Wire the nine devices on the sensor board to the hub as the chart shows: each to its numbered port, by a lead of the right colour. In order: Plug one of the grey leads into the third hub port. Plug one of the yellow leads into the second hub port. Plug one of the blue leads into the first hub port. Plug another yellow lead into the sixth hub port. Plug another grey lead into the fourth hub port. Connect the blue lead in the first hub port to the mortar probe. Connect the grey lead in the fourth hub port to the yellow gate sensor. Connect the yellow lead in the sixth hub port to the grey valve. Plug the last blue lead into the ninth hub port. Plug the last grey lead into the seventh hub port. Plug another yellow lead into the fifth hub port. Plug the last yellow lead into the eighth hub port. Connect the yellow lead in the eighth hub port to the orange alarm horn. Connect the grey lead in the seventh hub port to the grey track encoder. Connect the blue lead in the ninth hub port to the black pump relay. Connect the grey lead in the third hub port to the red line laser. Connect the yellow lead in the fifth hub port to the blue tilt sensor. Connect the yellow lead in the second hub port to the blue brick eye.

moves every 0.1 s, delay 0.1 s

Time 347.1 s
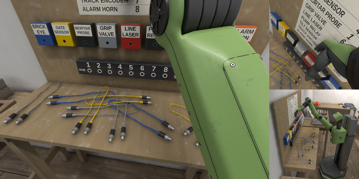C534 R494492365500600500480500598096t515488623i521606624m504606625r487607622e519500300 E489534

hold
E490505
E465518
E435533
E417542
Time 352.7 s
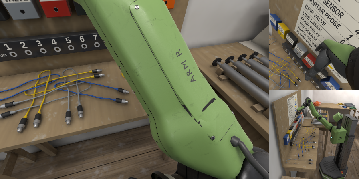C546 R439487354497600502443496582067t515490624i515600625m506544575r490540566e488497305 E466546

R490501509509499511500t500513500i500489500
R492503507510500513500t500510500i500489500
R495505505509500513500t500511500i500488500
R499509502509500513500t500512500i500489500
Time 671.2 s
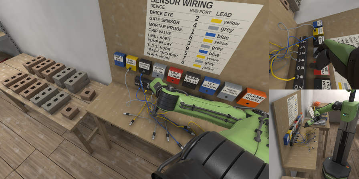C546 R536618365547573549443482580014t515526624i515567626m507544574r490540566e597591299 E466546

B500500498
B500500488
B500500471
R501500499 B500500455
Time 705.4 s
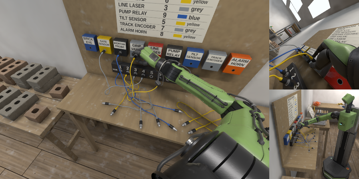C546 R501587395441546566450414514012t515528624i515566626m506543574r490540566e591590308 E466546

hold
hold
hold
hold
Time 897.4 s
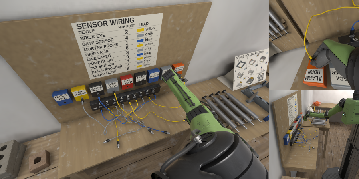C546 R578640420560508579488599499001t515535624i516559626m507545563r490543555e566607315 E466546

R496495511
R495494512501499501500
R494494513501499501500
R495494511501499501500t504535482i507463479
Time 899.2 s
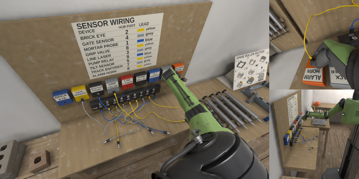C546 R578640421560508580488599500005t516533624i516562626m507545563r490543555e565606315 E466546

Rt500492500i499507499m500499505r500499505
Rt500494500i500504499m500499504r500497506
Rm499499507r500498507
Rm499500504r500499505
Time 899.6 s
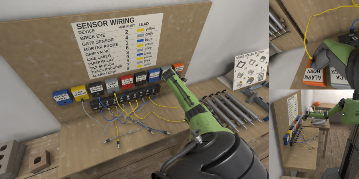C546 R578640421560508580488599500014t516527624i515568625m507544567r490541559e565606316 E466546

R498499497r500500504
R494499491t499500500m500500502
R491499484501501500500m500500502r500500502
R490499477502505503500m500500502
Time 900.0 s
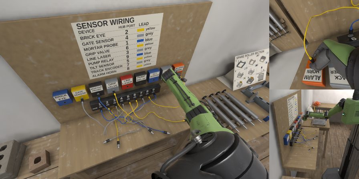C546 R577639419560508580488599500015t516526624i516568625m506543571r490540565e566607314 E466546

R490500475503509506500m500500502
R492502479504512509500m500500502
R494504483505513510500
R495505483505514510500
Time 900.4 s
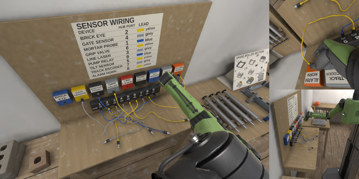C546 R573640409570511571478597507015t515526624i516568625m506543573r490540566e570610309 E466546

R496505481505515510500
R497506480505515510500
R497506480505515510500
R497507479505515509500
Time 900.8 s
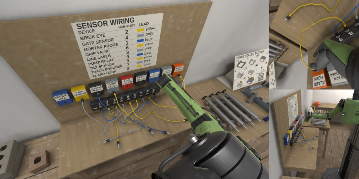C546 R572642401580517558467593519015t515526624i516568625m506543574r490540566e571611307 E466546

R497507479505515509500
R497508479505515509500
R498508479505515508500
R498509479506515508500
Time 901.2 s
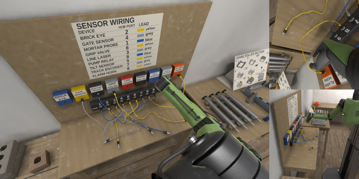C546 R571646391588524540461586534015t515526624i516568625m506543574r490540566e572612304 E466546

R498509479506515508500
R498509479506516508500
R499509479506516507500
R499508479506516507500
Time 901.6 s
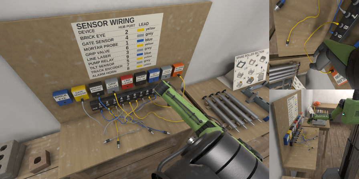C546 R570650381592533522461577550015t515526624i516568625m506543574r490540566e574614301 E466546

R499508480506515506500
R499508481505514506500
R499507484505512505500
R499505487504510504500
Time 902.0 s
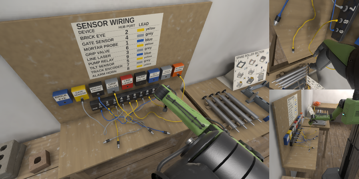C546 R570654372591541504467568565015t515526624i516568625m506543574r490540566e576615297 E466546

R499504491503508503500
R499502495
hold
hold
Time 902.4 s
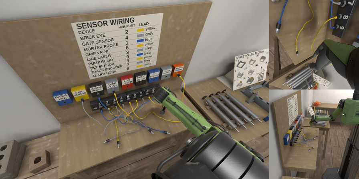C546 R570656367589545496472564572015t515526624i516568625m506543574r490540566e577615295 E466546

hold
hold
hold
R500500501
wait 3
B500500506
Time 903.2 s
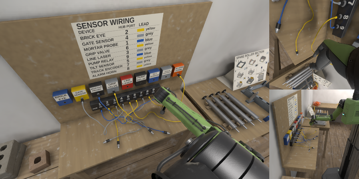C546 R570656367589545496471564571015t515526624i516568625m506543574r490540566e577615296 E466546

B500500518
R499500500 B500500535
R498499500 B500500549
B500500560
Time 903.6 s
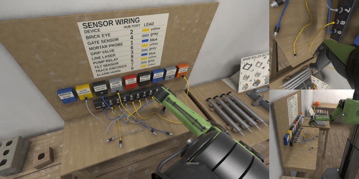C546 R569656368589545496471564571015t515526624i516568625m506543574r490540566e576615296 E466546

R498499501 B500500567
B500500569
B500500567
B500500561
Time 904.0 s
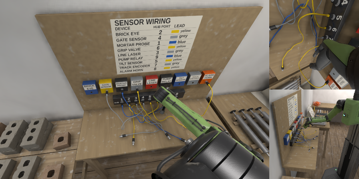C546 R569656368589545496471564571015t515526624i516568625m506543574r490540566e576615296 E466546

B500500551
R500500499 B500500538
R501500499 B500500522
hold
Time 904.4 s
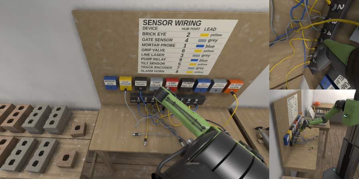C546 R569656367589545496471564571015t515526624i516568625m506543574r490540566e576615296 E466546

R502501499
hold
R500500500
hold
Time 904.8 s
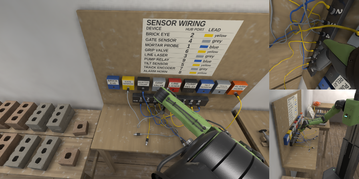C546 R570656367589545496471564571015t515526624i516568625m506543574r490540566e576615296 E466546

hold
hold
R501502497502504501500
R501503495503508502500
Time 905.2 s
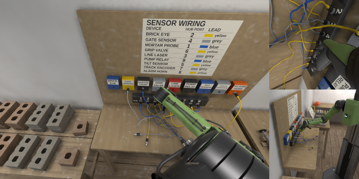C546 R570656367589545496471564571015t515526624i516568625m506543574r490540566e577615296 E466546

R502505492505511503500
R502507490506513504500
R502507489507515504500
R502507489507516504500
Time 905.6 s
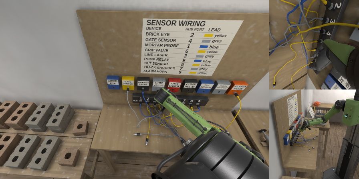C546 R570659364586549486480558579015t515526624i516568625m506543574r490540566e577615294 E466546

R502508489507516504500
R502509488507516504500
R502509488508516503500
R502508488508516503500
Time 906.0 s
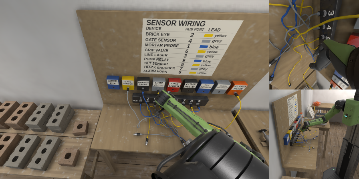C546 R571662358577557471497548588015t515526624i516568625m506543574r490540566e578616293 E466546

R502508488508516503500
R501508488508516503500
R501509487508516502500
R502508487508516502500
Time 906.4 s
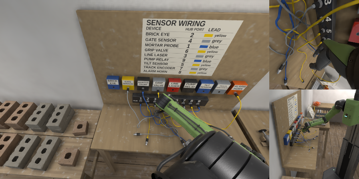C546 R571666353566564461518537591015t515526624i516568625m506543574r490540566e579616291 E466546

R502508487508516502500
R501508487508516501500
R501508488508516501500
R501509488508516501500
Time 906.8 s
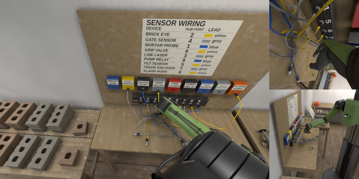C546 R572670347554571455539527588015t515526624i516568625m506543574r490540566e579617288 E466546

R501509487508516501500
R501509486508516500500
R501508487508515500500
R501508487508515500500
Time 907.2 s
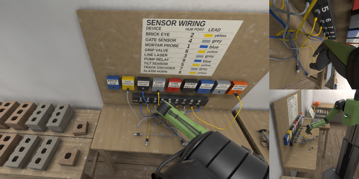C546 R572675341540578453561516577015t515526624i516568625m506543574r490540566e580619284 E466546

R500509487508516500500
R500509487508516499500
R500508487509516499500
R500508487509516499500
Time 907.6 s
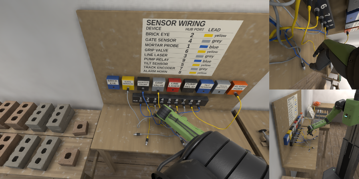C546 R572679336530583454576508564015t515526624i516568625m506543574r490540566e579620282 E466546

R500508488508515499500
R499508489507514499500
R499507490506513499500
R499506492506511499500
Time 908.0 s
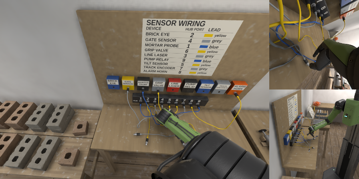C546 R571683331522589459589499546015t515526624i516568625m506543574r490540566e578621279 E466546

R499504494504508499500
R500503495503506499500
R500502497
hold
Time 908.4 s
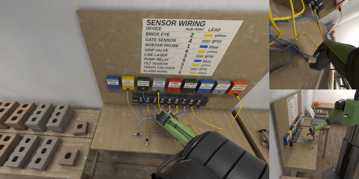C546 R571685328518591463594495533015t515526624i516568625m506543574r490540566e577623277 E466546

hold
R504507501499500500500
R507514502
R508518502499500501500
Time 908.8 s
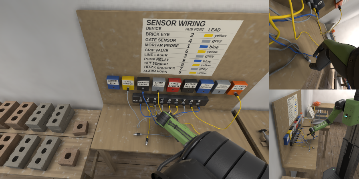C546 R572686328518591462594495533015t515526624i516568625m506543574r490540566e577623277 E466546

R507518500499500501500
R504516498499501501500
R501513498500501502500
R500510498
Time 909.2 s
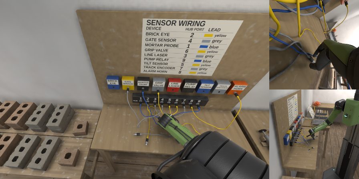C546 R574694328516590460595497532015t515526624i516568625m506543574r490540566e575624277 E466546

R500507498
R500504498
R500503498
Rt502504500i501494499r500500499
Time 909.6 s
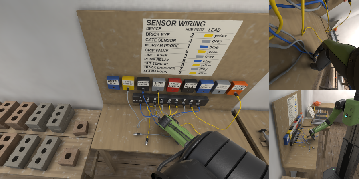C546 R574696328515591461595498531014t514527624i515569625m506543574r490540566e575624277 E466546

Rt502509499i501489498m500500497r500500497
Rt503512497i502486497
Rt502510498i501490498m500500497r500500497
Rt502504499i500496499m500500497r500500497
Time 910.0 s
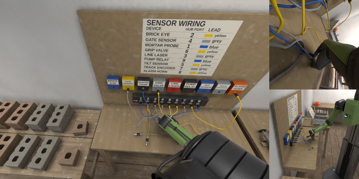C546 R574697328515591461595498531005t514532623i516561624m506543571r490540564e574624277 E466546

Rt500496501i499503501m500500497
Rt501495501i499505501r500501498
Rm500500501r500501500
Rm500500503r500500502
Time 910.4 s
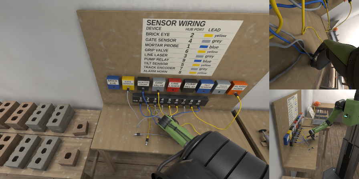C546 R574697328515591461595498531005t514532623i516561624m506543568r490541561e574624277 E466546

Rt502495501i500505501m500500504r500499503
hold
hold
hold
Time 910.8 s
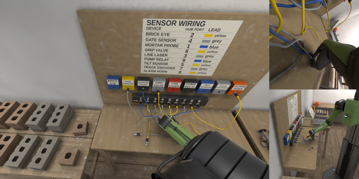C546 R574697328515591461595498531007t514531623i516563624m506543572r490540563e574624277 E466546

Rt501498501i499502501m500500501r500500501
Rt501505500i500495500
Rt503515496i502486496m500501498r500501499
Rt504524491i504478491m500500497r500500497
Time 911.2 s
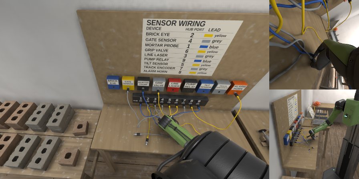C546 R574697328515591461595498531007t513531623i515563624m506543573r490540564e574624277 E466546

Rt504523491i505476490m500500497r500500497
R500499499m500500497r500500497
R500495499m500500497r500500497
R500490499500499499500t502518493i503481493m500500497
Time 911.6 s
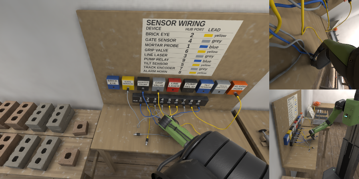C546 R574696327515591461595498531001t515535623i516560624m507543569r490540561e575624277 E466546

R499487499500499498500t502511497i502490497m500500497r500501497
R499487500t501508498i501492498m500500497
R499489500500500498500m500500497r500501498
R500492500m500501498r500501499
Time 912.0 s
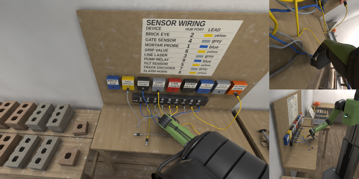C546 R574692327517591461595496532003t514534623i516560625m507544565r490541557e576623277 E466546

Rt501511497i502489497
hold
hold
hold
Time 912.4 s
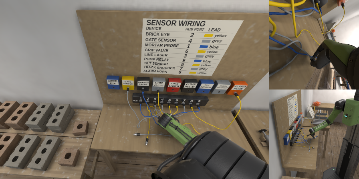C546 R574690327518590461594495532003t514534624i516560625m507544563r490542556e577623277 E466546

hold
R500499500500499500500
R502497502498496500500t502514496i502486495r500501499
R504494505495493500500t502514495i502485494
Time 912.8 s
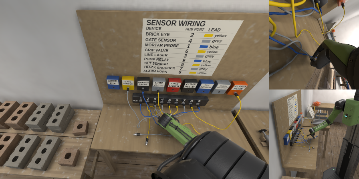C546 R574689327519590461594495534003t514534624i516560625m507544563r490542556e578622277 E466546

R505491508492489500500t502515495i502484494m500501499
R507489510490487500500
R508487511490485499500
R508487512489485499500
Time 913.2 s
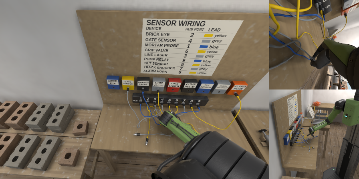C546 R577686330525586455588499547003t514534624i516560625m507545562r490543555e579621279 E466546

R507487512489485499500
R507486512489485499500
R507486512489485499500
R507487512489485499500
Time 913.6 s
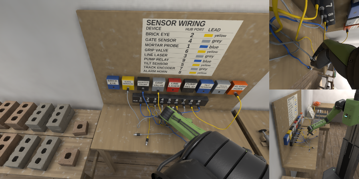C546 R581679336539576448573509567003t514534624i516560625m507545562r490543555e582617284 E466546

R506487512488485499500
R506487512488485499500
R506487512489485499500
R506487512489485498500
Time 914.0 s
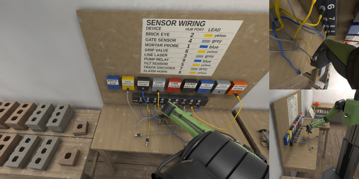C546 R584674340551567445559519578003t514534624i516560625m507545562r490543555e583616286 E466546

R506487512488485498500
R506488511488485498500
R506489511490486498500
R505490510491488498500
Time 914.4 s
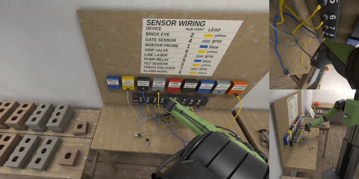C546 R588667346566554448539534586003t514534624i516560625m507545562r490543555e584612290 E466546

R503492507492490498500
R502493505494492499500
R501496503497496499500
hold
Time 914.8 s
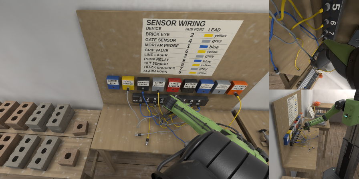C546 R589663349574547453528542586003t514534624i516560625m507545562r490543555e585611291 E466546

R500500500
hold
hold
hold
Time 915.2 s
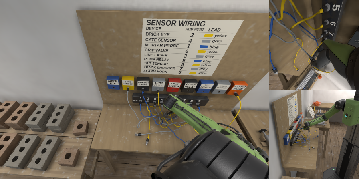C546 R589663350574547453528543586003t514534624i516560625m507545562r490543555e585611291 E466546

hold
B500500493
B500500477
R501500499 B500500459
